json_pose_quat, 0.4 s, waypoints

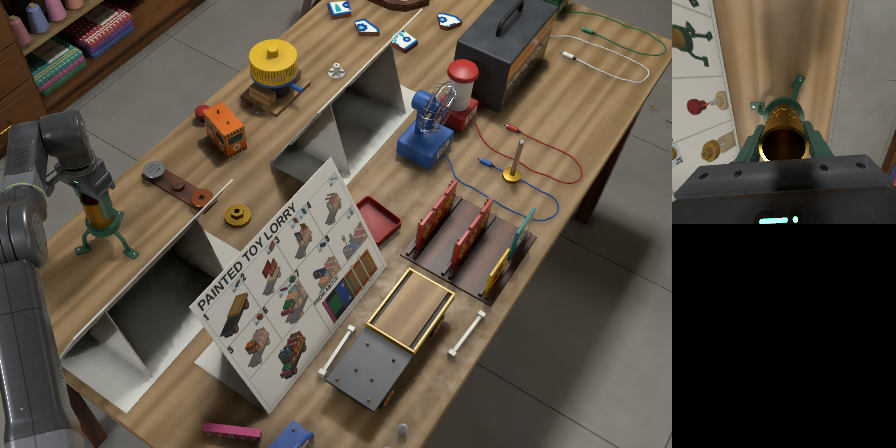R 706 318 127, 0 0 -100, 23 97 0, 53. Base. Camera -80 -440 1379, 57 17 -80, 29 -96 0
{"arm": {"position": [0.706, 0.318, 0.127], "rotation": [0.001, 0.118, 0.993, 0.000], "gripper": 0.053}, "base": [0.000, 0.000, 0.000]}

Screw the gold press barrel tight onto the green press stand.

{"arm": {"position": [0.705, 0.319, 0.128], "rotation": [0.001, 0.566, 0.824, -0.002], "gripper": 0.047}}
